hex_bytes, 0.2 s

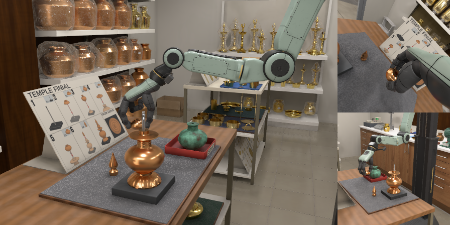R -108 332 1080, -1 100 1, -100 -1 4, 44, tips 20 24 148, 31 87 150, 8 88 149, -14 50 70. Camera 476, 0 26 97, 100 -1 0

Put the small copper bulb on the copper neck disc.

9C47AC69280180373ABDC800800800800800800800800800800800800
